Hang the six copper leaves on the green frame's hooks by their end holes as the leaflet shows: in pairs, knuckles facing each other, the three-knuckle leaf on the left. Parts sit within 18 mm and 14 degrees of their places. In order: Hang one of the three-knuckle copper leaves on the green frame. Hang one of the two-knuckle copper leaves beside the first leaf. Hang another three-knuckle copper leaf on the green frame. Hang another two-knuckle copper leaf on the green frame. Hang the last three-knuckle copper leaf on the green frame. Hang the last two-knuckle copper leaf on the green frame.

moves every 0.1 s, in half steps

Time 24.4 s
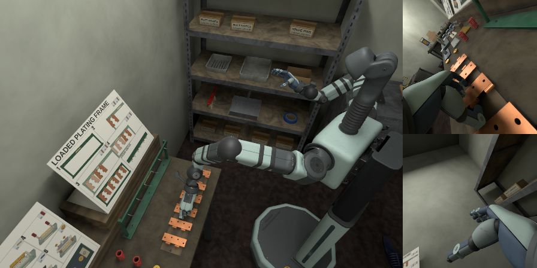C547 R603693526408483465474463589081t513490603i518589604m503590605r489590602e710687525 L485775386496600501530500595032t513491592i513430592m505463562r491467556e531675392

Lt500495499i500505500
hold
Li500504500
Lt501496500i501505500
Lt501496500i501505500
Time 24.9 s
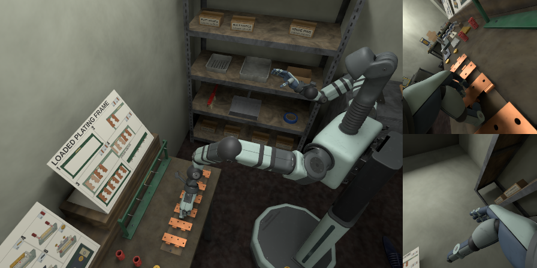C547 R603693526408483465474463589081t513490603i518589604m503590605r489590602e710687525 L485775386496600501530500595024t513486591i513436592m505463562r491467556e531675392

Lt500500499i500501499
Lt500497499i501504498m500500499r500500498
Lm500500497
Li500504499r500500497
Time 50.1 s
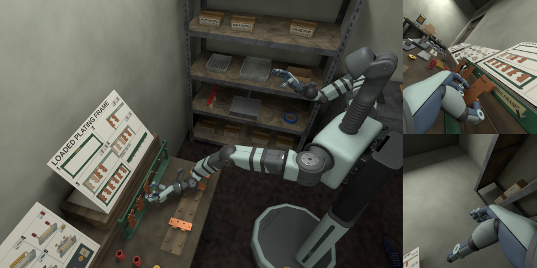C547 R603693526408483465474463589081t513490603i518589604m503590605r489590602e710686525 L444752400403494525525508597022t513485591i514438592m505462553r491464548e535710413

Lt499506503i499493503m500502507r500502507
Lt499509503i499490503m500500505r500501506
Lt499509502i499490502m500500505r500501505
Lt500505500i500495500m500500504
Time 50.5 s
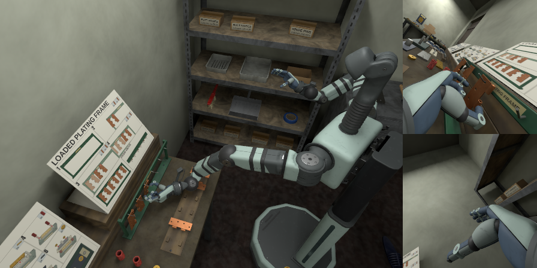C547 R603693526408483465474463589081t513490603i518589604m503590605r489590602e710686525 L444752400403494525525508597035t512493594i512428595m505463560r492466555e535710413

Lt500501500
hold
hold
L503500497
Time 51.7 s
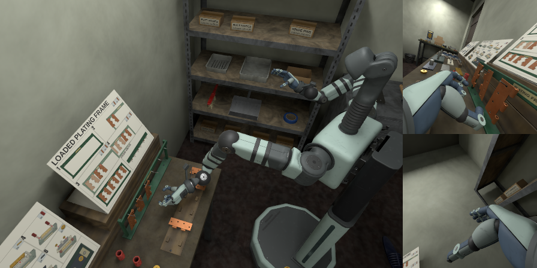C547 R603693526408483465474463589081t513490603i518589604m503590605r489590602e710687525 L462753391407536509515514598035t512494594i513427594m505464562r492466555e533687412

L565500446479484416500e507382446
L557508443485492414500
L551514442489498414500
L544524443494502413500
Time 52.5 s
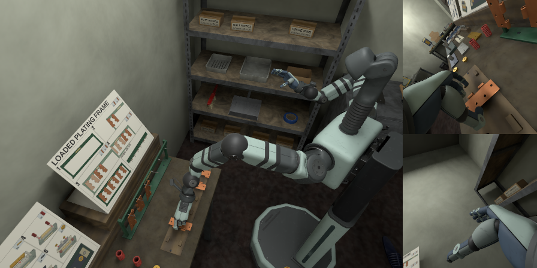C547 R603693526408483465474463589081t513490603i518589604m503590605r489590602e710687525 L480768370495600501529501596035t512494594i513427594m505464562r492466555e534666388

L505524494501502489500
L503510497
L503500499
hold
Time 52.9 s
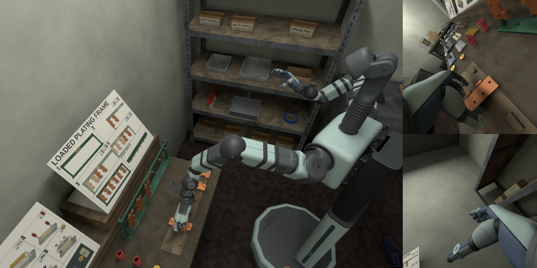C547 R603693526408483465474463589081t513490603i518589604m503590605r489590602e710687525 L481770370497600501530500595035t512494594i513427594m505464562r492466555e533669388

hold
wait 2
L500498500
hold
L502498501
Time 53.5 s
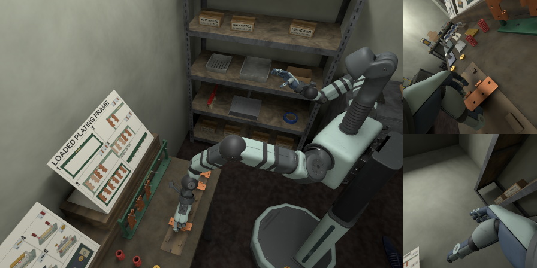C547 R603693526408483465474463589081t513490603i518589604m503590605r489590602e710687525 L481770370496600501530500595035t512494594i513427594m505464562r492466555e533669388

hold
hold
L499506497t500499499i500502499
L496512494500502500500t500496497i500505497
L498518495i500505497
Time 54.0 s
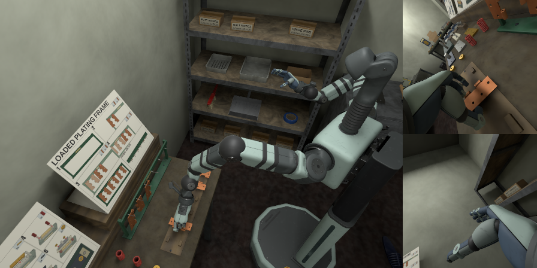C547 R603693526408483465474463589081t513490603i518589604m503590605r489590602e710687525 L480771370496600501530500595033t512492593i513430593m505464562r492466555e532670388

L499520497t501495498i501504498
L501518498t500499500i500501500
L503512499t501494499i501505499m500500498r500500498
L503506499t500498500i500501500m499500500r500499500
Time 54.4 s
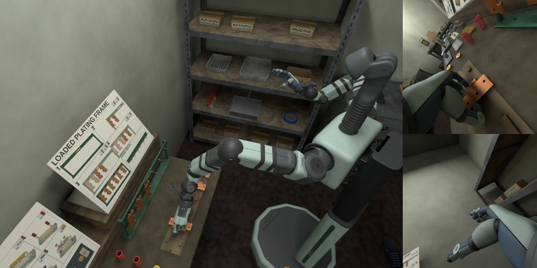C547 R603693526408483465474463589081t513490603i518589604m503590605r489590602e710687525 L480775370497600501531500595027t513488591i513434591m505464562r492466555e531673389

Lt500499499r500500501
Lm500500501r500500501
hold
Lt500499500i500502500
Lt501496500i501505500
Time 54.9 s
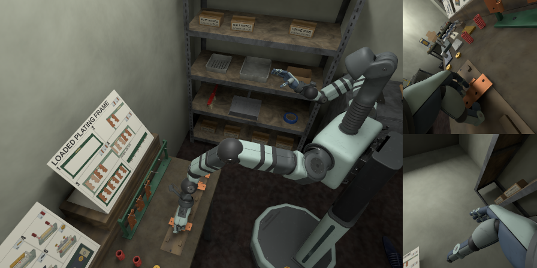C547 R603693526408483465474463589081t513490603i518589604m503590605r489590602e710687525 L480776370497600501531500595024t513486590i513435591m505464562r492466556e531674389

hold
Li501505500
Lt500498500i500505500
Li500505500
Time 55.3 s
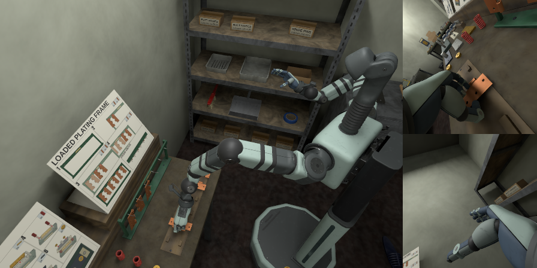C547 R603693526408483465474463589081t513490603i518589604m503590605r489590602e710687525 L480776370496600501531500595018t514483590i514441592m505464562r492466556e531674389

Lt500501500i500501500
Lt500497499i501503498m500500498r500500498
Lt500493498i501506497m500500497
Lr500500497
Lt501494499i501507499m500500497
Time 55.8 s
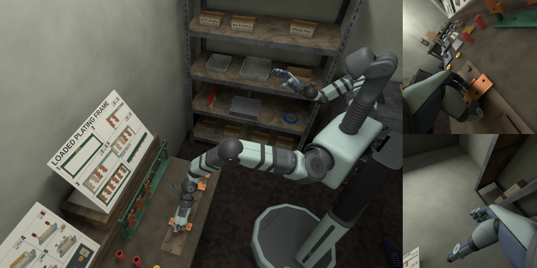C547 R603693526408483465474463589081t513490603i518589604m503590605r489590602e710687525 L480775370496600501531500595016t513482590i514442591m505464560r492466553e531673389

Lt501497500i501504500r500500498
Lm500500497r500500498
Lr500499498
hold
hold
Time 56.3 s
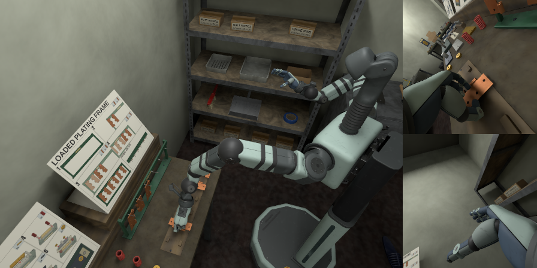C547 R603693526408483465474463589081t513490603i518589604m503590605r489590602e710687525 L480775370496600501531500595016t514481591i515442591m505464556r492465550e531673389

L503496499
L502484501
L501462507500500509500
L501440516502498521500
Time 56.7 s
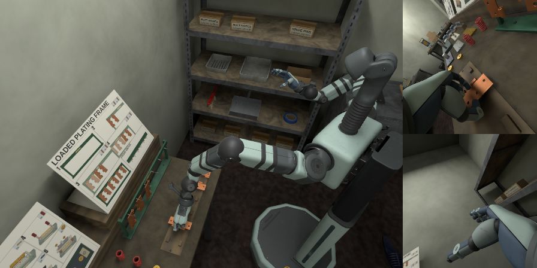C547 R603694526408483465473463589081t513490603i518589604m503590605r489590602e710687525 L480772371494600501531501595016t514481591i515442592m505464556r492465550e532670388

L502426534501494545500
L501426551504492568500
L497438569510494579500
L490450579515496582500
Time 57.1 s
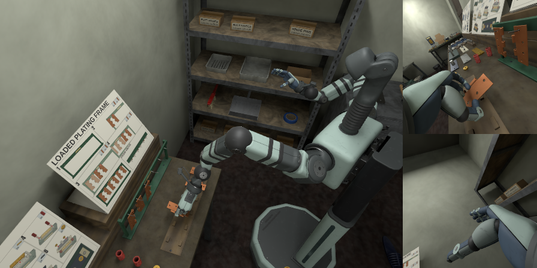C547 R603693526408483465474463589081t513490603i518589604m503590605r489590602e710687525 L478756381452588504524509597016t514481591i515442592m505464556r492465550e537661392

L484464583520500580500
L477474584525502580500
L470484583530508578500e506582615
L463494580532512574500e519602621
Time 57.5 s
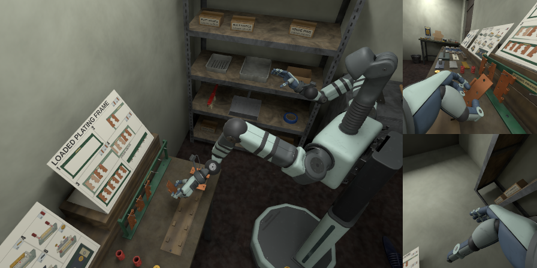C547 R603693526408483465474463589081t513490603i518589604m503590605r489590602e710686525 L472750400413545518522504597016t514481591i515442592m505464556r492465550e537671412

L456504572531514563500e522608596
L453510560526514549500
L463506533516508527500
L477504511
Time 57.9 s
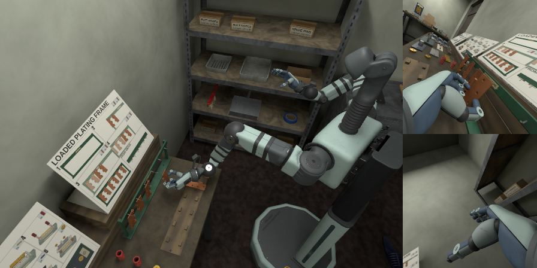C547 R603694526408483465474463589081t513490603i518589604m503590605r489590602e710687525 L463750414405508532531496595016t514481591i515442592m505464556r492465550e540691426

L491500500502500501500
hold
hold
hold
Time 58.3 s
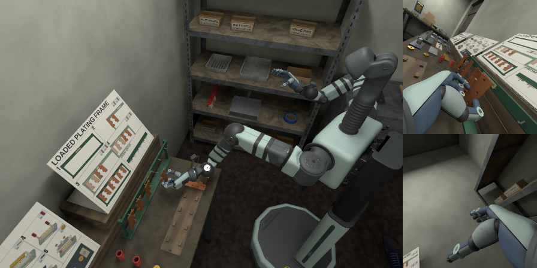C547 R603693526408483465474463589081t513490603i518589604m503590605r489590602e710687525 L462750415405507532531495595016t514481591i515442592m505464556r492465550e540691426

hold
hold
L502498496
L503498495
hold
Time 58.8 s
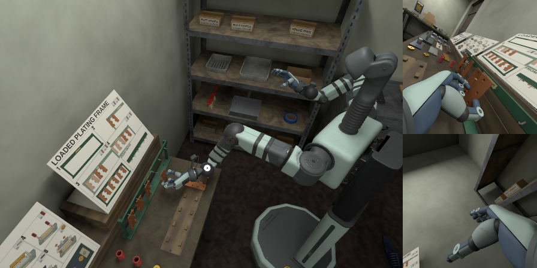C547 R603693526408483465474463589081t513490603i518589604m503590605r489590602e710687525 L462750414405507532531495595016t514481591i515442592m505464556r492465550e540691425

hold
hold
L489502504
L481504509
L484504506
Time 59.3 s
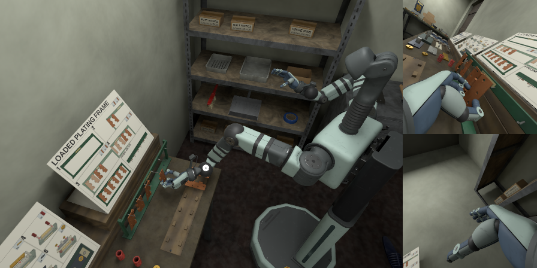C547 R603693526408483465474463589081t513490603i518589604m503590605r489590602e710687525 L459751415405507532531495595016t514481591i515442592m505464556r492465550e540692425

L490502502
L494500499
L494500499
L493502501
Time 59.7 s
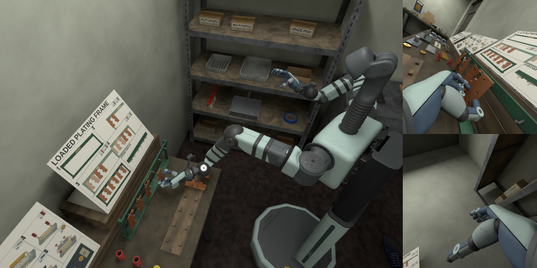C547 R603693526408483465474463589081t513490603i518589604m503590605r489590602e710687525 L457751416405507532531495595016t514481591i515442592m505464556r492465550e540693425

L490502502
L485502504501500503500
L480504504
L478506505501500503500
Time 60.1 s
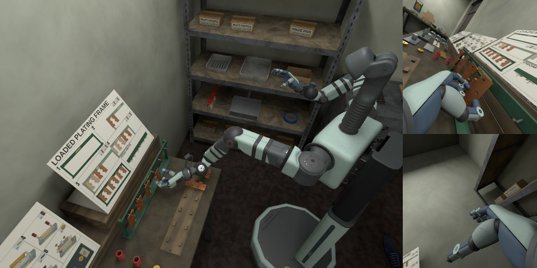C547 R603693526408483465474463589081t513490603i518589604m503590605r489590602e710687525 L454752417405506532532495595016t514481591i515442592m505464556r492465550e540696425

L478504505501500503500
L486504502501500503500
hold
hold
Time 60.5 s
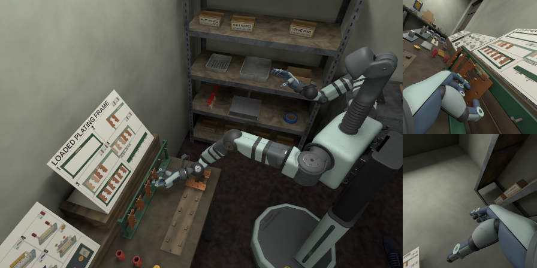C547 R603693526408483465474463589081t513490603i518589604m503590605r489590602e710687525 L450753418405504532532496595016t514481591i515442592m505464556r492465550e539700425

hold
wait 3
L503498499
hold
hold
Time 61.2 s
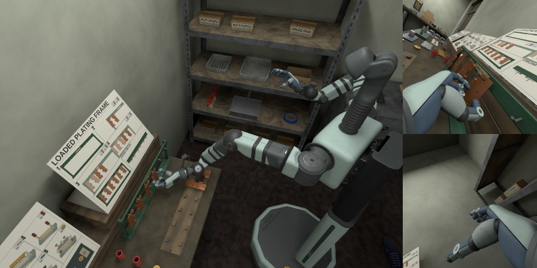C547 R603694526408483465474463589081t513490603i518589604m503590605r489590602e710687525 L451753418405504532532495595016t514481591i515442592m505464556r492465550e540699425

hold
Lt500499499i500502499
Lt501500500i500501500
Lt500501500i500499500
hold
Lt500502500i500498500
